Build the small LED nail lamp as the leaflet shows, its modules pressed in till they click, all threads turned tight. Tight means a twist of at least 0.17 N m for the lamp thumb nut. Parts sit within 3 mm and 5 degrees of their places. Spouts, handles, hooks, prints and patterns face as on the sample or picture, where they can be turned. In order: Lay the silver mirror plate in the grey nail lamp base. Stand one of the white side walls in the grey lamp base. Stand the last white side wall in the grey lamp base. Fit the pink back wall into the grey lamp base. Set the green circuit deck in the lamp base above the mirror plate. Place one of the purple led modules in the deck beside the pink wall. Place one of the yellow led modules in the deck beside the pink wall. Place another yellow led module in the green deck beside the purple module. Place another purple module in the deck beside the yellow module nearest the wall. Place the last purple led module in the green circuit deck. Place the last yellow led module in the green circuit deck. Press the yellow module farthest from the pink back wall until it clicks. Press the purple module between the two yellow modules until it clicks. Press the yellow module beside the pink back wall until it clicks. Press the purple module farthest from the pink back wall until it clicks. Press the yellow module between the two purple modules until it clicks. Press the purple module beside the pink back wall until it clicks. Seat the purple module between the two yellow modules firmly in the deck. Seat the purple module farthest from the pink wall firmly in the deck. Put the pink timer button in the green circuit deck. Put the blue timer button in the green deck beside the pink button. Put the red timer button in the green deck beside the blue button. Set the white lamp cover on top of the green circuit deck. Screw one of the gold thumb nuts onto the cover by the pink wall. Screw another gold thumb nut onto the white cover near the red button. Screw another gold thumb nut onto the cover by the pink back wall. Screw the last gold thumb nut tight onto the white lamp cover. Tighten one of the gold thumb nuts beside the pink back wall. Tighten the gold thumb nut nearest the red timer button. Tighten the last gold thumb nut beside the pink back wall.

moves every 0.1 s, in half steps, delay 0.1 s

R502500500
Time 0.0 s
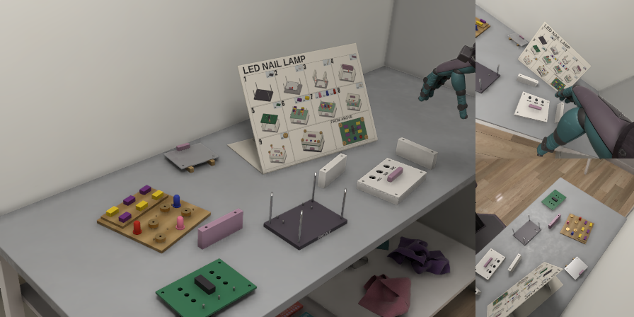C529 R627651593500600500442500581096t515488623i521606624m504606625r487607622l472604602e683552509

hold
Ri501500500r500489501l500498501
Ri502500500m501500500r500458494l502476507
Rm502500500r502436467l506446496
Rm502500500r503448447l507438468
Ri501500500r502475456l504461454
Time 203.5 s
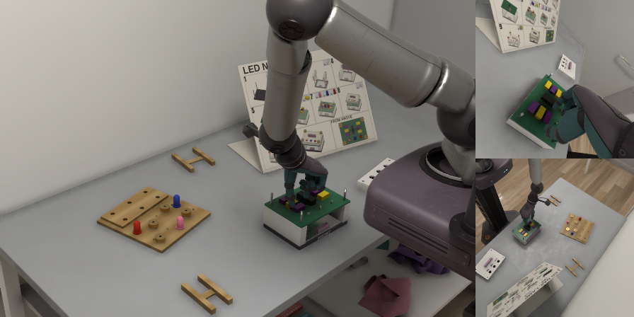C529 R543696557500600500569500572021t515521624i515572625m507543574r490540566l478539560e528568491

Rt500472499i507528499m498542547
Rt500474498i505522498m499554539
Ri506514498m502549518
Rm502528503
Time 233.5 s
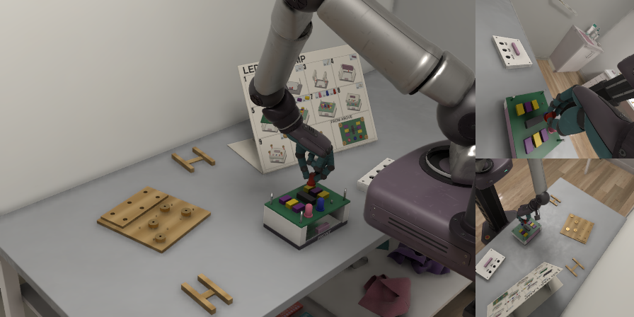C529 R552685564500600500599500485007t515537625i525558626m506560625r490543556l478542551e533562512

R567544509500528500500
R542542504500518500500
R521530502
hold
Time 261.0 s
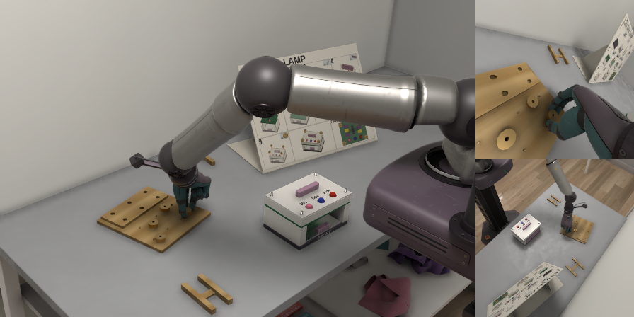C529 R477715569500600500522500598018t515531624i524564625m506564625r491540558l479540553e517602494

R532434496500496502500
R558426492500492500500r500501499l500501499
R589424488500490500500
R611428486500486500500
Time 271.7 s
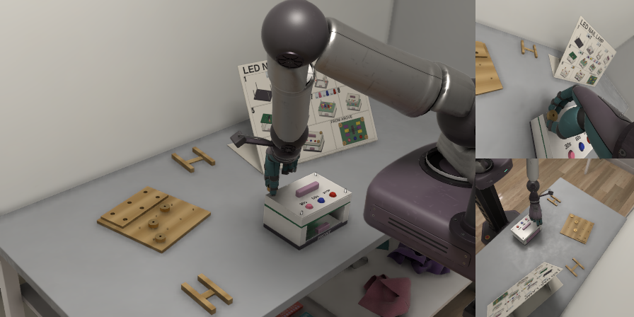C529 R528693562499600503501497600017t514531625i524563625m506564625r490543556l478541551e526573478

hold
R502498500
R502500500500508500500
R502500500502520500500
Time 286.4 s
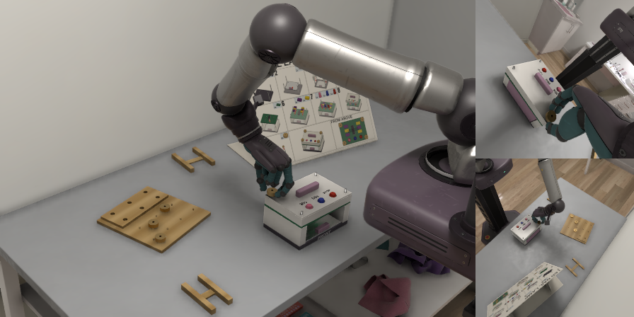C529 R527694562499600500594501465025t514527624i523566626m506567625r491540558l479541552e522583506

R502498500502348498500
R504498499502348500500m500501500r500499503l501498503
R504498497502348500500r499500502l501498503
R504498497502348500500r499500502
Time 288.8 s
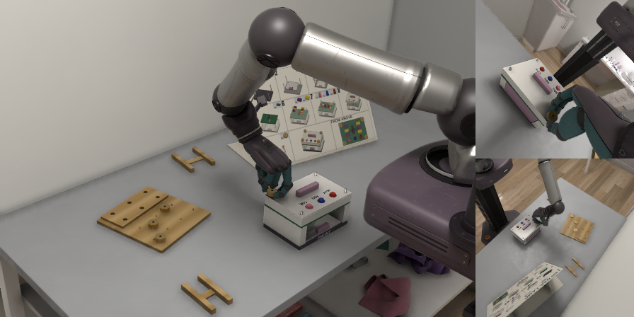C529 R527695562500600501582501443017t515530624i524562625m506564624r490541557l479541552e522586511

R502498502498544500500
Rt502507499i499494499m500496499r499502499
Rt502508498i499494498
Rt502507498
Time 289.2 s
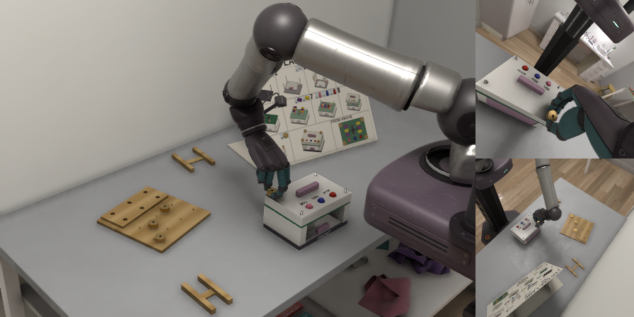C529 R527695562500600500560500420017t516530624i524562625m506564625r490542556l478542551e524586518

R502500502500502500500
hold
Rt503509498m499495498
Rt503510497i498493498
R502496500t501505499i499496499m500497499
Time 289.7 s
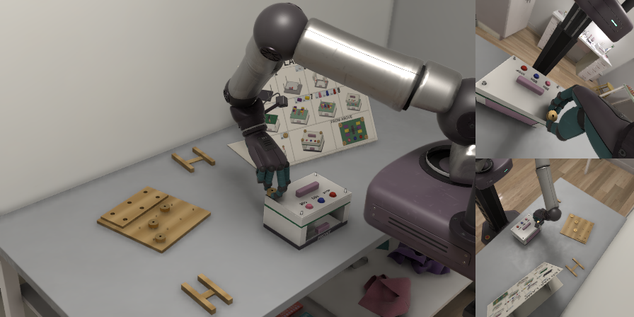C529 R527695562500600500559500419018t516530624i524562625m506564625r490543556l478542551e524586518

R502494500t500499500i500499500m501500500
R502492500500476502500t500497500i500502500m501502500
R502492500500432502500t500497500i500503500m500503500
R502494498500388502500
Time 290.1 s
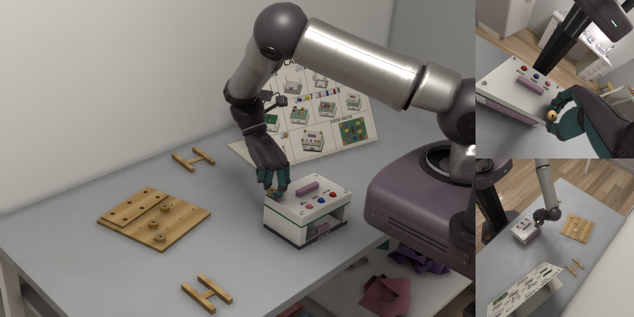C529 R527694562500600500561500421020t515529624i524564626m507565625r490543556l478542551e524586518

R502496498500364500500
R502498498502354500500t500499500i500502500m500501500r500498504l500499503
R502498500502350498500r500499504
R502498500502348498500t500499500r500498507l501498506
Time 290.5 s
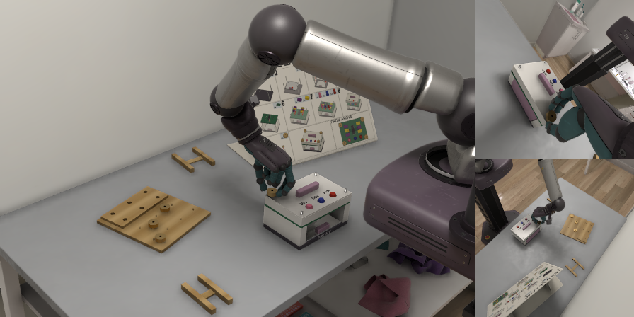C529 R527694562499600500597501474024t515527624i524566625m506567625r490543556l478541551e522583504

R502498500502348498500l500499504
R502498500502348500500r500500504l500500503
R502498498500348500500r500500502l500500502
R504498497500348500500r500500502
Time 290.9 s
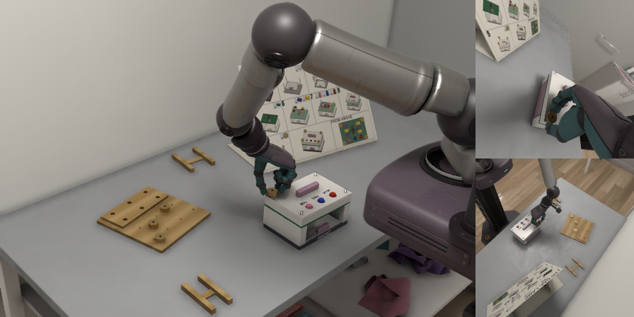C529 R527694563499600500584501554026t515526624i524567625m506568625r490541563l478540557e523577487

R504498497502348500500
R503500495502374500500t499499500i499495500m500495500r500499502l501499502
R503506493500418500500
Ri500495500
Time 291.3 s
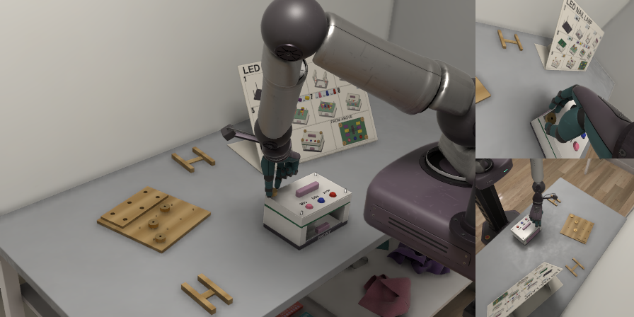C529 R527694563500600500518500598027t516525624i524567625m506567625r490541565l478539559e526572482

R504506497t500503500i500499500m500500499
R504502499500522502500t501508499i500498499m500498499r500501498l500501498
R502500500500568502500t501513497i499496498m500496498r500500497l501500497
R500500500500610500500l501500497e493516497
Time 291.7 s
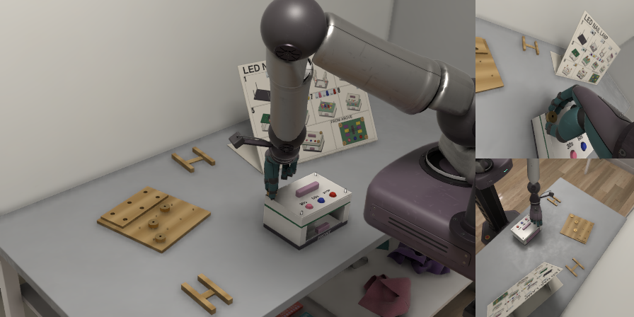C529 R527695562500600499501501600022t515526624i524563626m506563625r490540566l479539560e525573482

R500498500500636500500t501511497i499496499r500500497l501501497
R502498500500648500500t503512497i499496499m499496499r500500497l501501497
R502498500500652500500e478542562
R502498500498652500500r500500497l500500498
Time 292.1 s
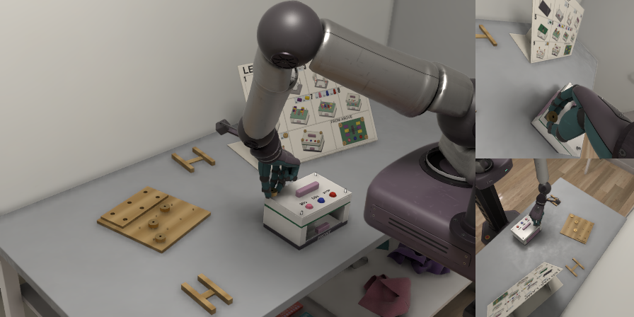C529 R527695563499600500555500584018t513528624i523561625m507562624r490540562l479540556e524576483

R502498500498652500500i500495499m500495498l500500498
R502498500498652500500
R502498500498652500500r500501497l500501498
R502498500498652500500
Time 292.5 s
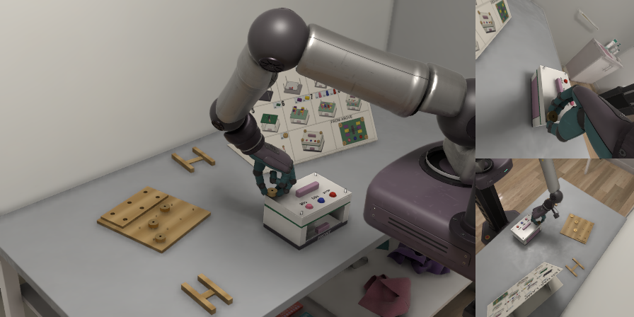C529 R528695562499600501600501505017t514529624i524561625m506562624r490540559l479540553e521583497

R502498502496652501500
R500496502496626501500t501506499i499497499m500497499r500500501
R500492502496582501500t499500500i499500500m500500501l500499501
R500490500498516500500t500498500i500502500m500502500
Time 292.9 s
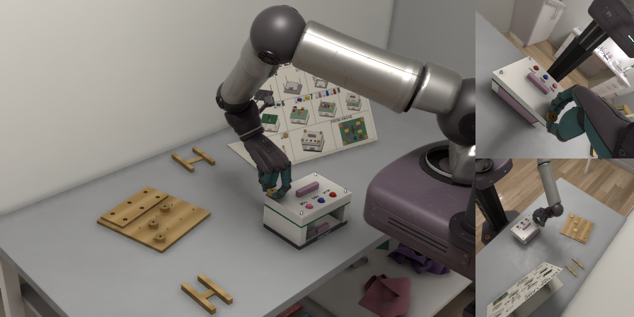C529 R528695562500600501572501431018t515529624i524562625m506563624r490541557l478541552e523586514

R500492500500446500500t500497500i500503500m500503500
R500494498500394500500
R502496500500366500500t500499500
R502498500500354500500e487484386
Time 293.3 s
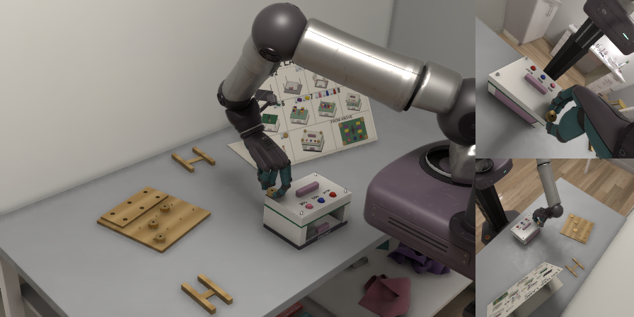C529 R527694562500600500580500440023t514527624i524565625m506566625r490541558l478540553e523585513

R504498501500350500500t500501500
R504498501502348500500i500502500r500499501l500500501
R502496500502348500500t501500500m500501500r500499503l500500503
R502498500502348500500t501499500r500498503
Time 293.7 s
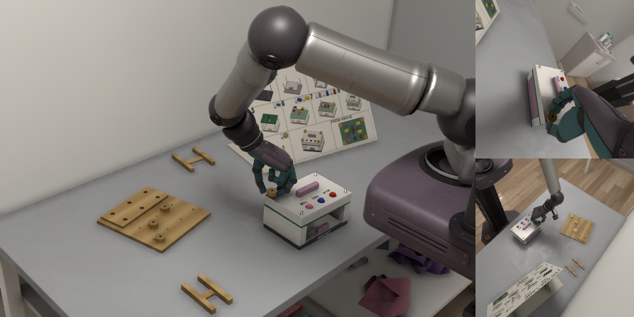C529 R527694562499600500599501516024t514527624i524566625m506566625r490540559l478540553e522581495

R502498498502348500500m500501500r500501504
R504498497502348500500m500501500r500501504l501500502
R504498497502348500500
R503500495502374500500t500503500i500495500m500496500r500500503l501499504
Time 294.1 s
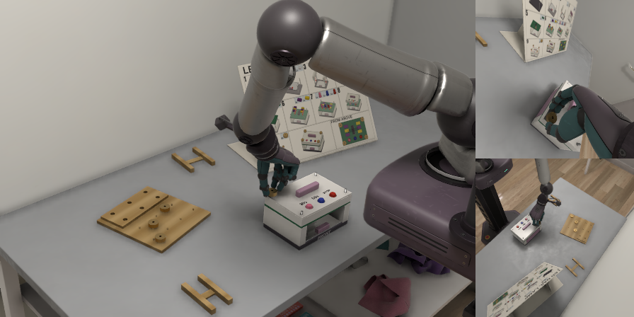C529 R527694563499600499554501584026t515526624i524567625m506567625r490540563l478540556e525574483

R505506495502418500500t500499500
R503506495i500495500m500496500
Rt499501500i500499500m500501500
R502502500500520500500t500507499i499498499m500499499r500500499l500500499
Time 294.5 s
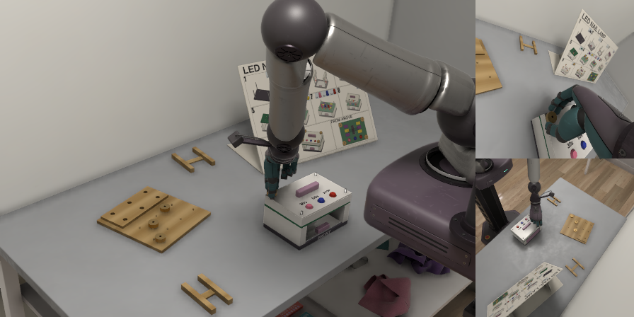C529 R527695562500600500502500600023t516526624i524563625m506564625r490540566l479539560e525573482

R502500502500568500500t500512497i499496498m500496498r500500497l500500497
R502500502500612500500l501500497e494512499
R502498500500638502500t501509498m500498499r500500497
R502498500500648500500t503510498m500498499r500500497l501501497
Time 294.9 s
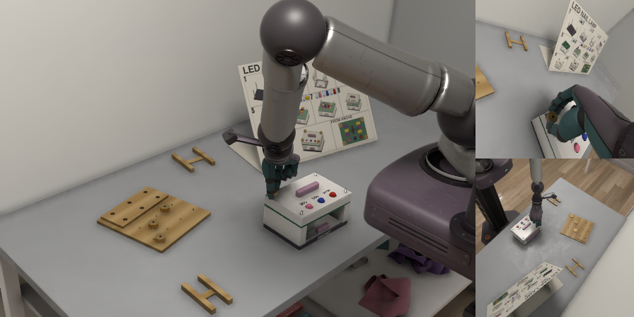C529 R527695562500600500528500596018t514528623i523561624m506563624r490540564l479539557e525574481

R502498500498650500500t504511498i500497499m500497499
R502498500498652500500m500496499r500500497
R502498500498652500500t504512497i499495499m500495499r500500497l500500498
R502498500498652500500m500494498l500500498
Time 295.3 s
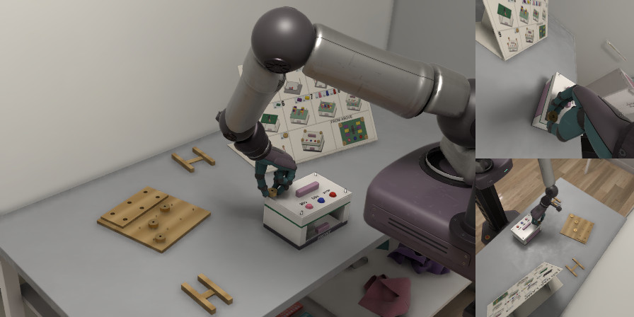C529 R527695562499600501589500545018t514530624i524561624m506563624r491540561l480540554e522580488

R502498500498652500500i499494499r500501497l500500498
R502498502498644500500l500501498
R502498502498628500500
R502498502496606501500
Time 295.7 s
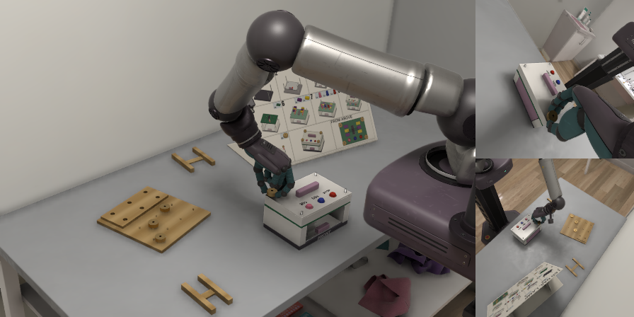C529 R527695562500600501594501465017t514530624i524562625m506563624r491541557l479540552e521586505

R502498502498582500500r499501499l500501500
R502498502498558500500
hold
hold
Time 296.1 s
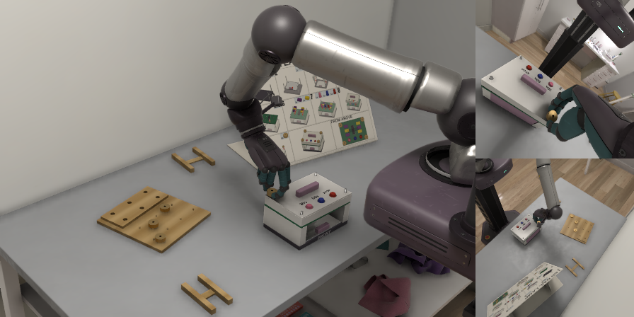C529 R527695562500600500565500424017t515530624i524562625m506563624r490542556l479541551e523587516

R502498502500506502500r500502499
Rt503509498
Rt503511498
Rt502508498i499495498m500495498
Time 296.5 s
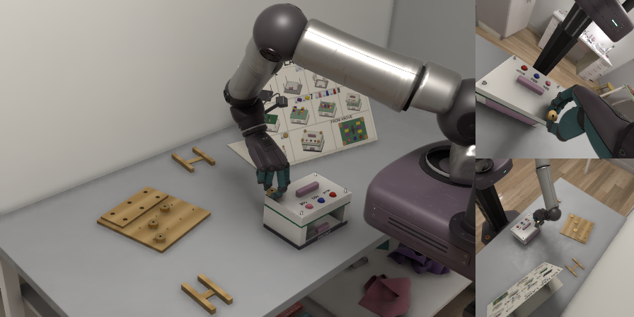C529 R527695562500600500559500420017t515530624i524562625m506563624r490543556l478542551e524586518

R500496500t501503499i500498499m500498499r500499500
R500492500500492500500t500499500i500501500m500501500
R500492500500454500500t500497500i500503500m500503500
R502492500500410500500t500497500
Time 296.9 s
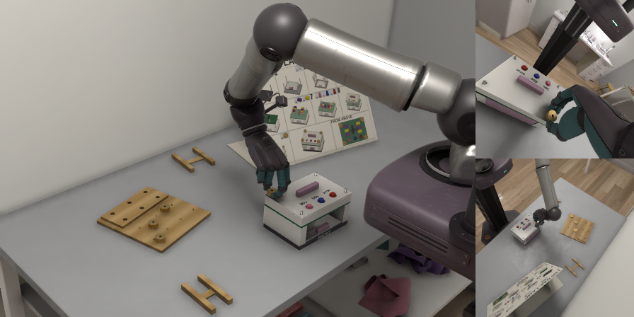C529 R527694562500600500561500421020t515529624i525564625m506565625r490542556l478542551e524586518

R502496498500374500500
R502498498500358500500t500499500
R502498500500352500500i500502500r500499504l500499501
R504498499502350500500t500499500m500501500l500498505
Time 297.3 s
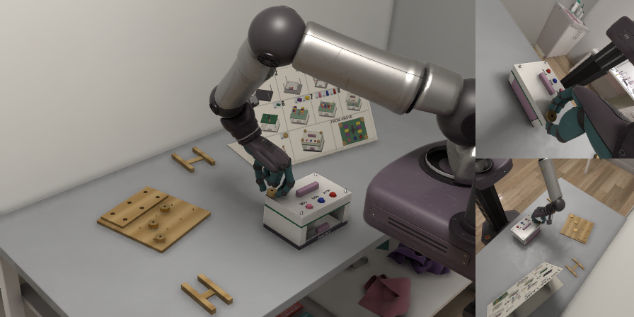C529 R527694562499600500597501475024t515527624i524566625m506567625r490542556l478541551e522584506

R504498499502348498500
R504498497502348498500r500499505
R502498498502348498500i499501500r500499505
R502498498502348500500r500499505l501500502
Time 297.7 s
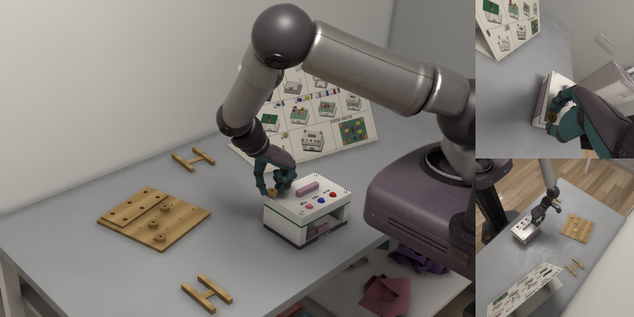C529 R527694562499600500584501554026t515526624i524567625m507567625r490541562l478539556e522578489

R502498500502348500500r500500502
R504498497500356500500t500503501i500496500m500496501r500500502l501500503
R505502495500396500500t500501500
R505506493500440502500t500499500i500495500m500496500
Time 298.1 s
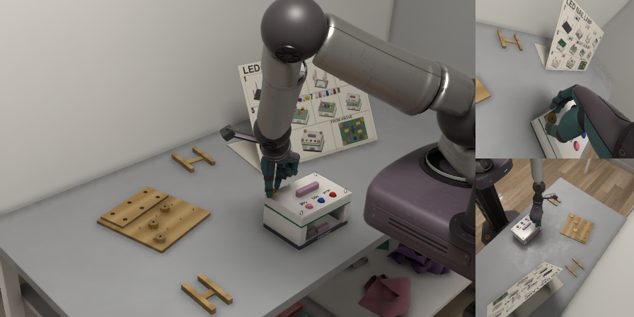C529 R527694563500600500527500596027t515525624i523568625m507567625r490540565l479539558e526573482

Rt499502500i500500499m500499500
R504504497500500502500t500507499i500499500m500498499r500500499l500500499
R502502500500544500500t501512497i500497499m500496498r500500497l500500497
R500500502500590500500t501514496i499495499m499495498
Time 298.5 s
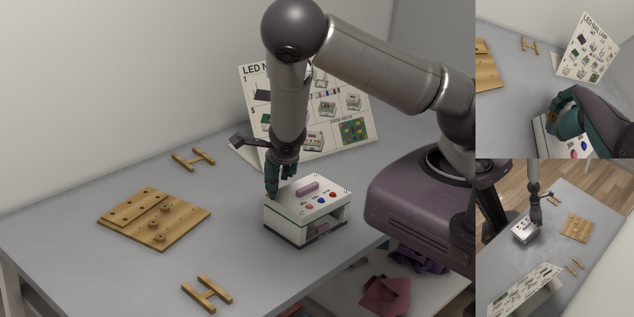C529 R528695562500600500503500600020t515528624i524564625m507563625r490540566l479539559e525573482

R500500502500626500500t501511497r500500497
R500498500500644500500t502513497r500500497l501500498e482534524
R502498500498650500500r500500497l501501498
R502498500498652500500r500500497l501501498
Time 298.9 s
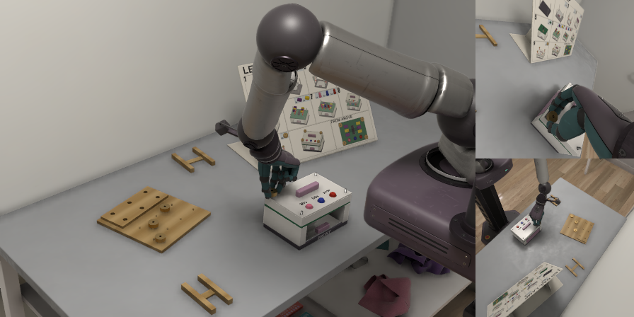C529 R527695562500600500563500577018t514529624i523562625m506562625r490540562l479540556e524576481

R502498500498652500500t503512497m500495498r500500497l500500498
R502498500498652500500l500500498
R502498500498652500500r500501497l500500498
R502498502498652500500
